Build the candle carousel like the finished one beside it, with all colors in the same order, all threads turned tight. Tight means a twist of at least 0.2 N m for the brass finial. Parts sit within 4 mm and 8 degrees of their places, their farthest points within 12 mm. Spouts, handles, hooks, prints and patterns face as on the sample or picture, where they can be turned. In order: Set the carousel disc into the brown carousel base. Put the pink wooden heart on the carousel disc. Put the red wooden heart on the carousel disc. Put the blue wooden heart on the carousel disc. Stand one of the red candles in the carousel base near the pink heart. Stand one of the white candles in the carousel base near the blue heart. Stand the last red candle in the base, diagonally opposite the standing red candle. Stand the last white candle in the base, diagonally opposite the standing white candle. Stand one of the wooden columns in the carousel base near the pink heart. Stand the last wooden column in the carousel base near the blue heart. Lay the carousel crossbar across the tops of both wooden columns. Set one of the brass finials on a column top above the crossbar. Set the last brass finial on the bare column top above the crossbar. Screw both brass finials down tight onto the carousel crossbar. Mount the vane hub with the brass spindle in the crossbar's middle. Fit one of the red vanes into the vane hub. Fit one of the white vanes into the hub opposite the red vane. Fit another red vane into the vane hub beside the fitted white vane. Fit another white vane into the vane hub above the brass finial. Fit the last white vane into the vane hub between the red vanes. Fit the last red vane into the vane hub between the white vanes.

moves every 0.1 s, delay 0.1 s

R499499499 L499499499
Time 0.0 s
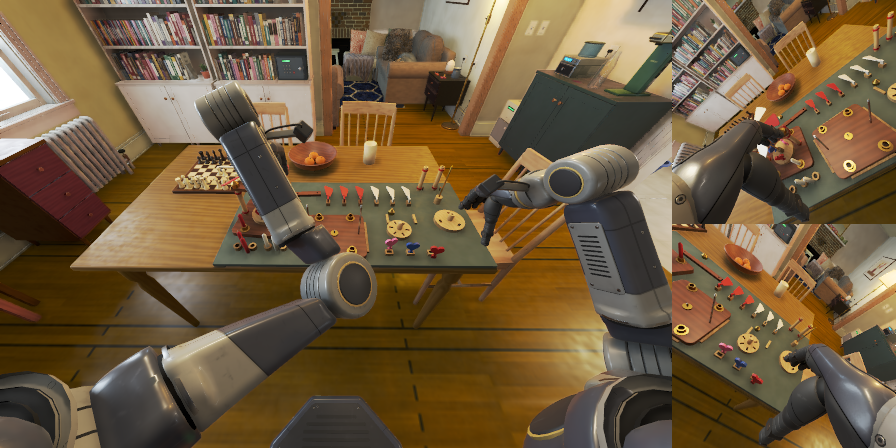C546 R586600342500600500500500600096t515488623i521606624m504606625r487607622l472604602e617598265 L468586362500600500499500400096t515512623i521394624m504394625r487393622l472396602e503582290 E500546

R499497499 L499498499
R499492499e500493501 L499493499e500493500
R499485499e500486500 L499485499e500486500
R499479498e500480501 L499479498e499480501
R499475498e500477503 L498475498e499478502
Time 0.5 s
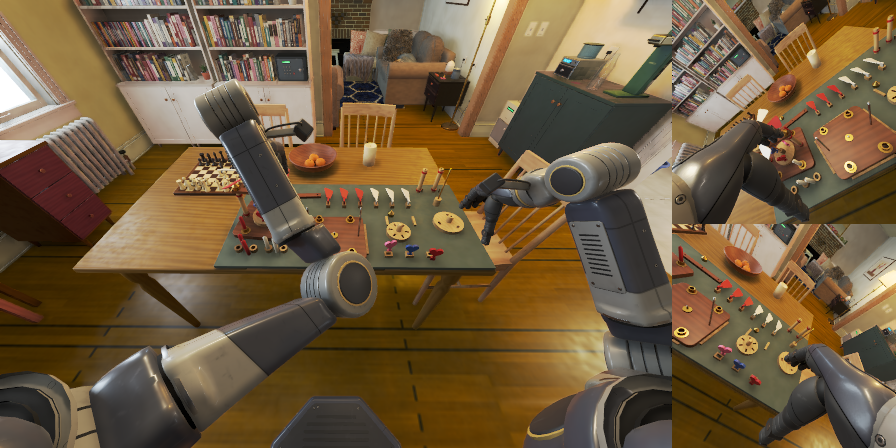C546 R586599342500600500500500600096t515488623i521606624m504606625r487607622l472604602e618599265 L469586362500600500499500400096t515512623i521394624m504394625r487393622l472396602e503583290 E500546

R499475499e500477503 L498475499e499477502
R499478500e500479502 L499478499e499479501
R499481499e499481500 L499482499e500482500
R499479499e499480500 L499480499e500480500
R498477499e500478501 L499477499e500478500
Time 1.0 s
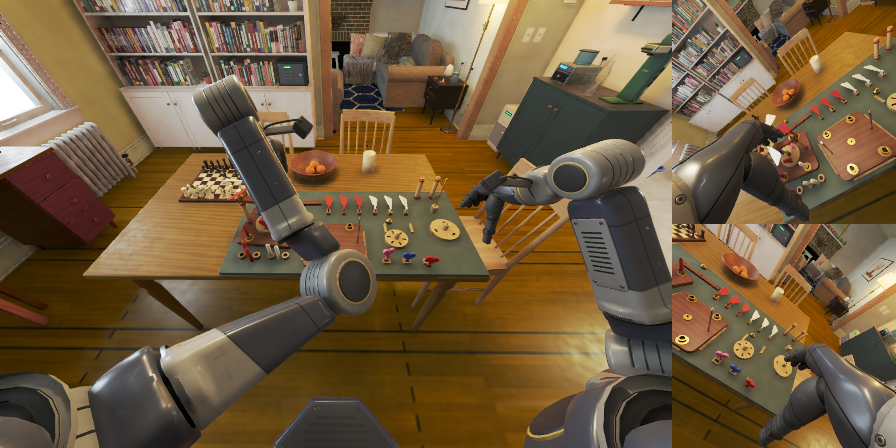C546 R586598342500600500500500600096t515488623i521606624m504606625r487607622l472604602e618598266 L468585362500600500499500400096t515512623i521394624m504394625r487393622l472396602e503582290 E500546

R498478499e500479501 L499478498e500479500
R499480498e499481500 L499481498e500481500
R499479499e499480500 L499480499e499480500
R499477499e500478501 L499478499e499478501
R499479499e500479500 L498479499e499480501
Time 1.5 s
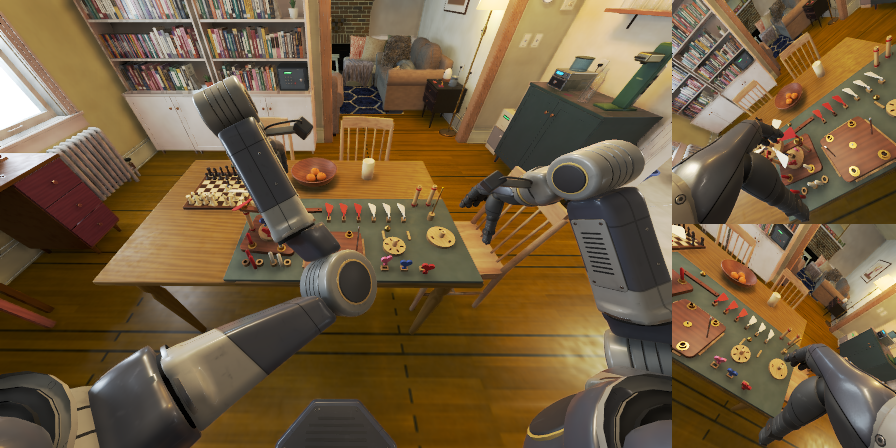C546 R586598342500600500500500600096t515488623i521606624m504606625r487607622l472604602e618598266 L469585362500600500499500400096t515512623i521394624m504394625r487393622l472396602e503582290 E500546

R499484498e499483498 L499484499e500483499
R499491499e499490498 L499491499e500489498
R499497499
hold
hold
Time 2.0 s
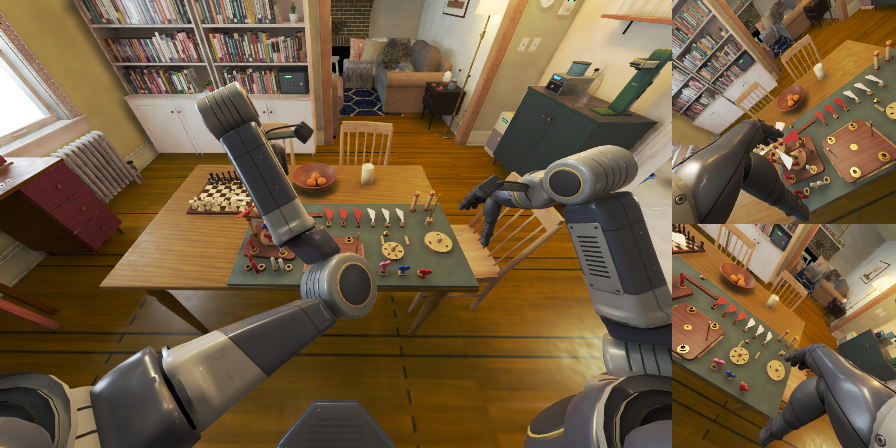C546 R586600342500600500500500600096t515488623i521606624m504606625r487607622l472604602e617598265 L469587362500600500499500400096t515512623i521394624m504394625r487393622l472396602e503582290 E500546

hold
L498499498
R499501496500499500500
R499504492500498500500
R500510486500496500500
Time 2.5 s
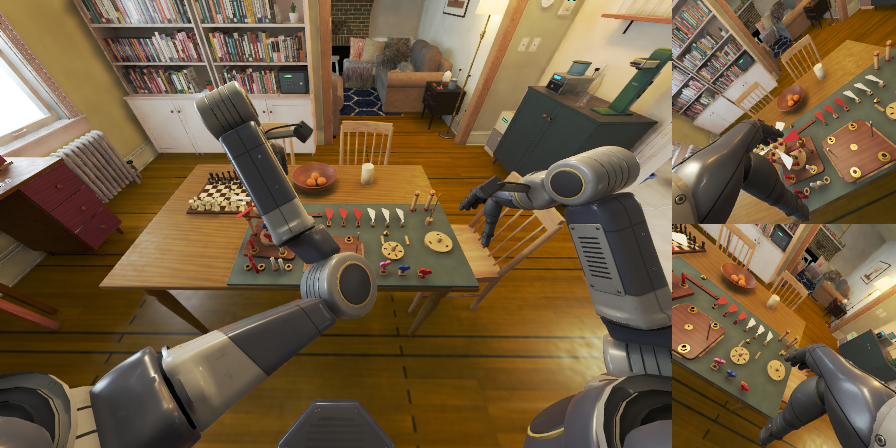C546 R586600341500600500499500600096t515488623i521606624m504606625r487607622l472604602e617598264 L468586362500600500499500400096t515512623i521394624m504394625r487393622l472396602e503582290 E500546

R501515480500495500500
R502519475500495500500
R502522472500495500500
R502522473500495500500
R501518477500495500500e490518472
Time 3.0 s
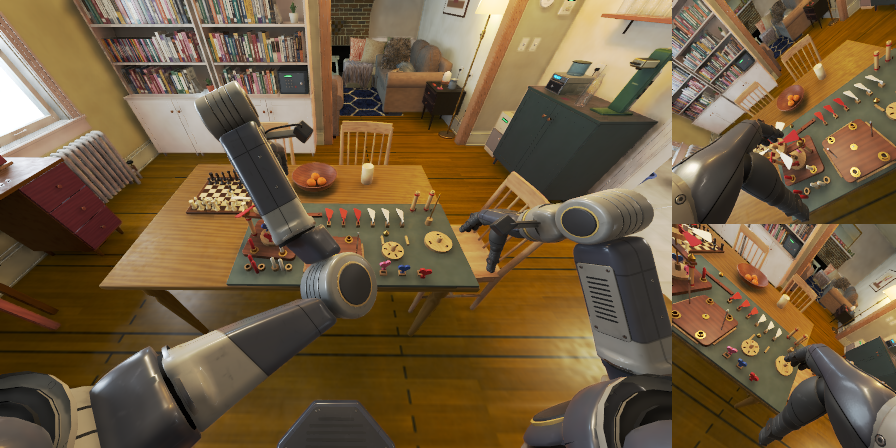C546 R587610330500600500490500600096t515488623i521606624m504606625r487607622l472604602e614609252 L468586362500600500499500400096t515512623i521394624m504394625r487393622l472396602e503582290 E500546

R501513483500495500500e492512479
R500509488500496500500e494508486
R499505492500497500500
hold
hold
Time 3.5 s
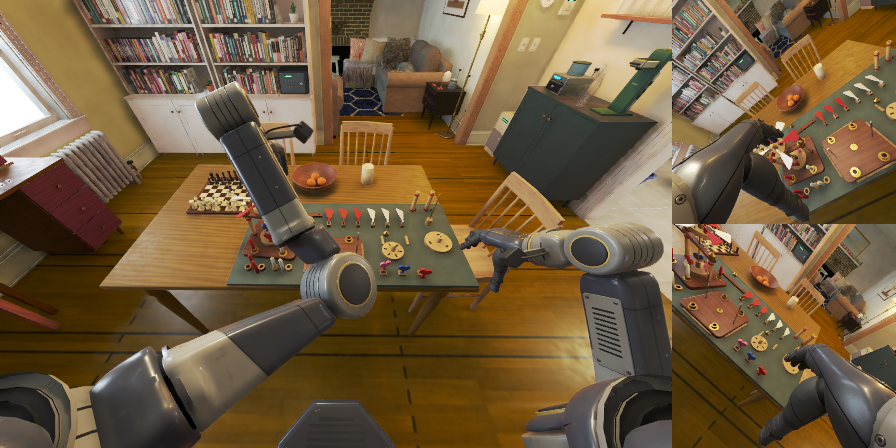C546 R588617323500600500483500599096t515488623i521606624m504606625r487607622l472604602e610616241 L468587362500600500499500400096t515512623i521394624m504394625r487393622l472396602e503582290 E500546

hold
hold
hold
R499499498
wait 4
L497497500501499500500
L493493502503498499500e495502505
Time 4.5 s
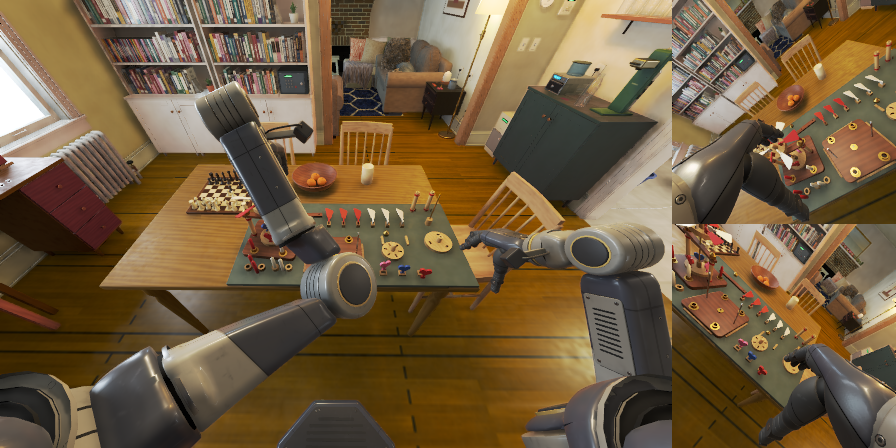C546 R588616323500600500483500599096t515488623i521606624m504606625r487607622l472604602e610616241 L468586362500600500499500400096t515512623i521394624m504394625r487393622l472396602e503582290 E500546

L489488504505497498500e491504508
L486484505507496498500e488505510
L482480506509495498500e486506511
L480477507511495498500e481507514
L478472507512494498500e478508515
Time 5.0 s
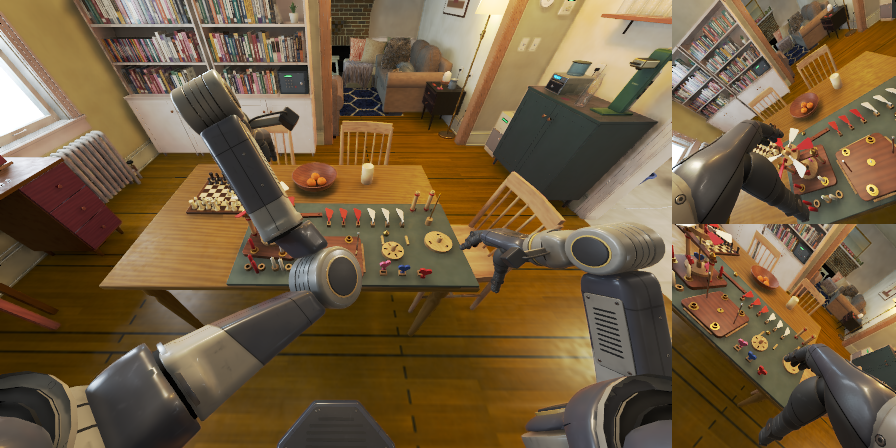C546 R588616323500600500483500599096t515488623i521606624m504606625r487607622l472604602e610616241 L462578366502599513507513401096t515512623i521394624m504394625r487393622l472396602e498584294 E500546

L477469506513494498500e472509517
L477467504514495499500e468510517
L478467502515496500500e465511516
L479467500515497500500e461512515
L481469498514498501500e457512513
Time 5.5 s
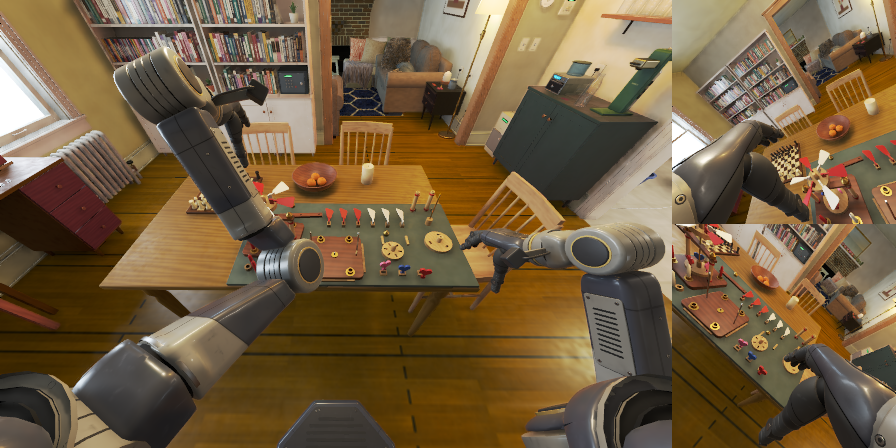C546 R588616323500600500483500599096t515488623i521606624m504606625r487607622l472604602e610616241 L450561370501593538516537409096t515512623i521394624m504394625r487393622l472396602e483589303 E500546

L484473496513500503500e454513510
L486478495511501504500e451513507
L486485494509502505500e449512504
L486492492507503507500e448513499
L486500492504504509500e447513494
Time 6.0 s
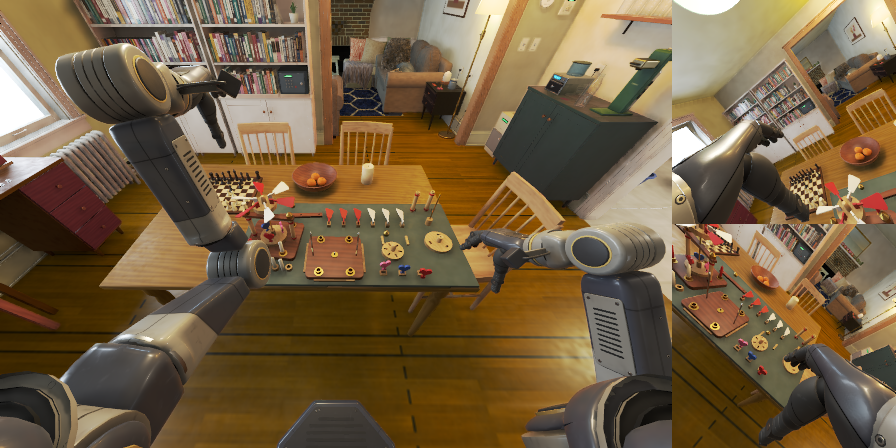C546 R588616323500600500483500599096t515488623i521606624m504606625r487607622l472604602e610616241 L442548369495583556512556418096t515512623i521394624m504394625r487393622l472396602e457595308 E500546

L485506492501504509500e448512490
L483513491499504509500e448512485
L482520490497504509500e449512480
L482526488495504509500e451512475
L481531487493504508500e455511471
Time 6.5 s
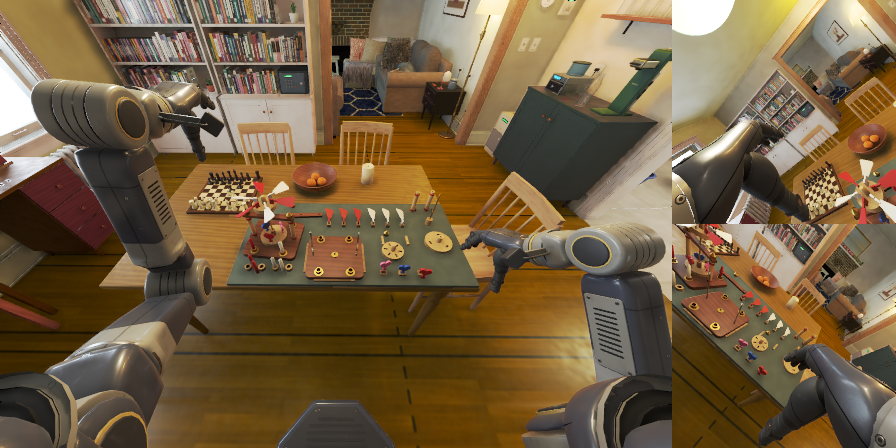C546 R588616323500600500483500599096t515488623i521606624m504606625r487607622l472604602e610616241 L434555365484581556495556417096t515512623i521394624m504394625r487393622l472396602e429602302 E500546

L481535486491503506500e458510468
L481538483489503504500e462508466
L481540481488503503500e466508464
L482541479488503502500e471508463
L484541477488502500500e475507463
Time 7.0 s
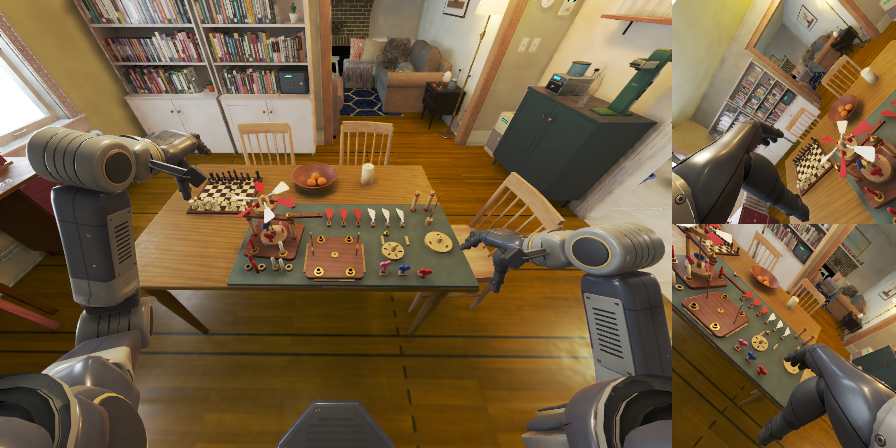C546 R588616323500600500483500599096t515488623i521606624m504606625r487607622l472604602e610616241 L424577356479589541485539409096t515512623i521394624m504394625r487393622l472396602e407607284 E500546

L486540475488502498500e479506463
L489539474488502497500e484505464
L491537473488501496500e487505465
L494533473489501495500e490504467
L496530474490501495500e493504470
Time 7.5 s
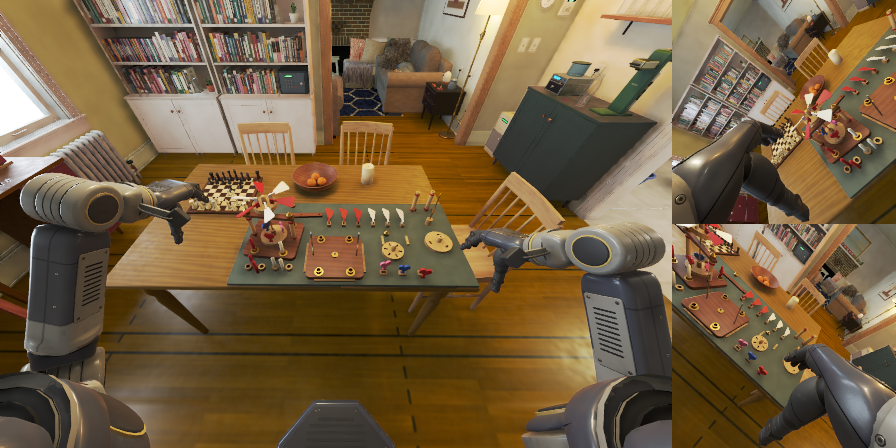C546 R588616323500600500483500599096t515488623i521606624m504606625r487607622l472604602e611616242 L418598342484596521483518403096t515512623i521394624m504394625r487393622l472396602e396611263 E500546

L498527475491501495500e495503472
L500524477491501494500e497503475
L501520479492501494500e499502479
L502516482494501495500e499502481
L502513484495500496500e499502484
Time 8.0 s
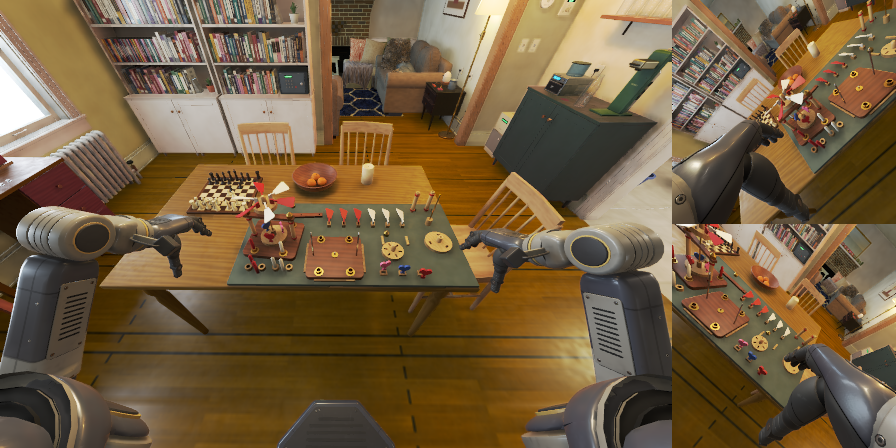C546 R588616323500600500483500599096t515488623i521606624m504606625r487607622l472604602e611616242 L418613329494600505482504402096t515512623i521394624m504394625r487393622l472396602e394614248 E500546

L502510487496500496500e500502488
L502507491497500497500e500501491
L501504494499500498500e501501495
Le500501498
L500500498
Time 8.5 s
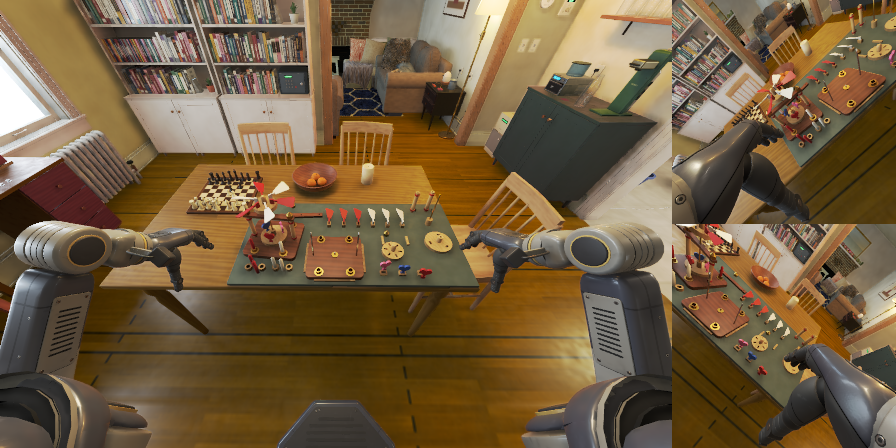C546 R588616323500600500483500599096t515488623i521606624m504606625r487607622l472604602e611616242 L419617324500600500482500402096t515512623i521394624m504394625r487393622l472396602e394614242 E500546

L500499499500500500500
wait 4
L500499498
hold
L500499498
hold
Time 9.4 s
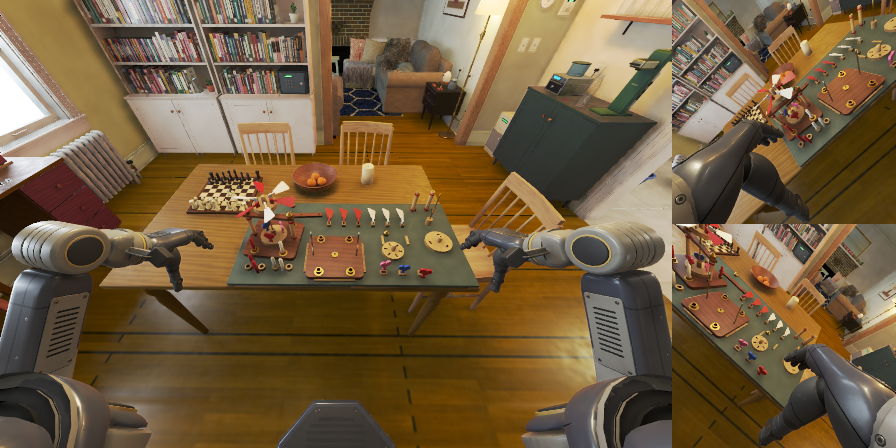C546 R588616323500600500483500599096t515488623i521606624m504606625r487607622l472604602e611616242 L419616324500600500482500402096t515512623i521394624m504394625r487393622l472396602e394614242 E500546

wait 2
B506496500
B516489500
B527482500
B536476500
B544470501
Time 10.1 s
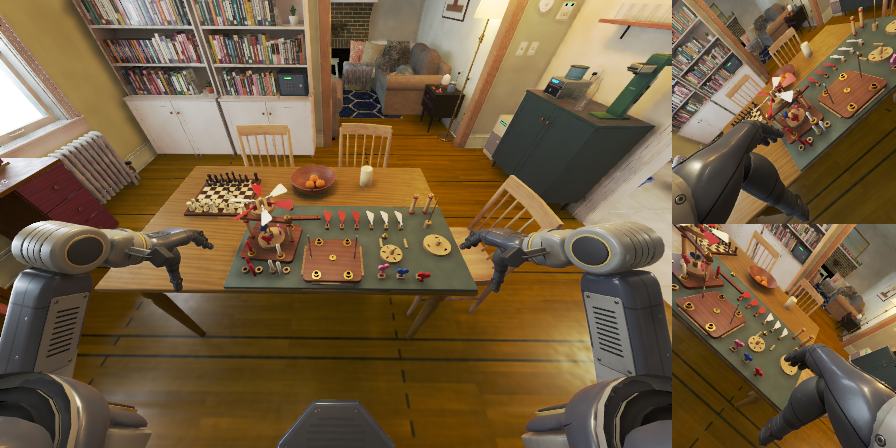C546 R589615324500600501483499599096t515488623i521606624m504606625r487607622l472604602e612616244 L419616325500600501482501402096t515512623i521394624m504394625r487393622l472396602e396614244 E500546

B550466501
B552465501
B551466500
B547468500
B542472500
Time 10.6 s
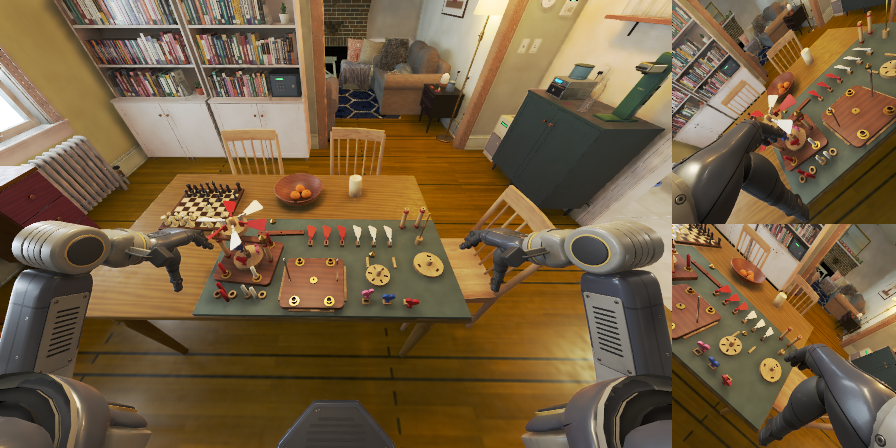C546 R588616323500600500483500599096t515488623i521606624m504606625r487607622l472604602e610616241 L419617324500600500482500402096t515512623i521394624m504394625r487393622l472396602e394614241 E500546

B535477501
B526483501
B515490500
hold
hold
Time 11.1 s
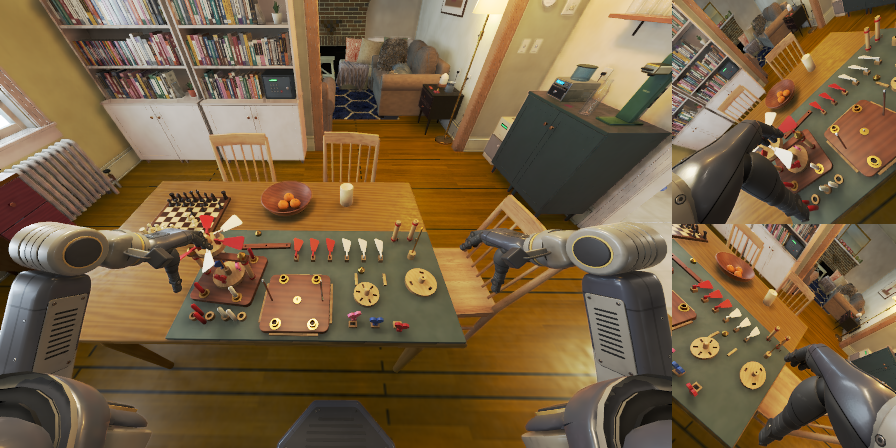C546 R588616322499600500483500599096t515488623i521606624m504606625r487607622l472604602e610616240 L418616323500600500482500402096t515512623i521394624m504394625r487393622l472396602e393614239 E500546

hold
hold
hold
hold
hold
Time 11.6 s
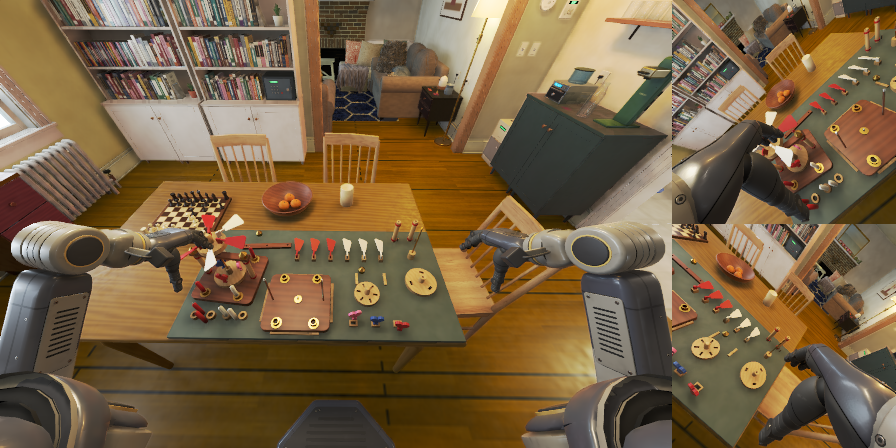C546 R588616323500600500483500599096t515488623i521606624m504606625r487607622l472604602e611616242 L419616324500600500482500402096t515512623i521394624m504394625r487393622l472396602e395614242 E500546

hold
hold
hold
E500505
E500522
